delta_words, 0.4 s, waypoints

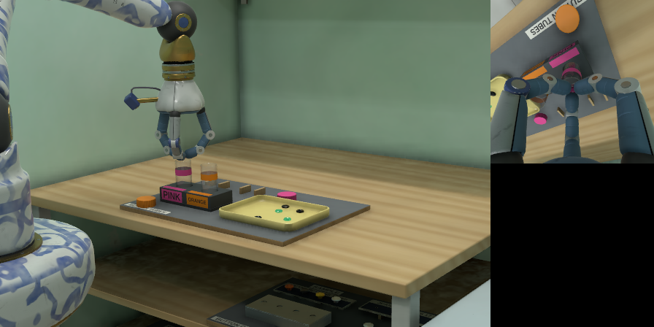R -125 318 1483, 0 100 0, 16 0 99, 6, tips 0 -11 132, 10 6 132, -10 6 132. Base. Camera 406, -1 22 98, 100 3 0

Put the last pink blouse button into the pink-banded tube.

R right 0 ccw 8 close 1t500499500i501500500m499500500 B500500500
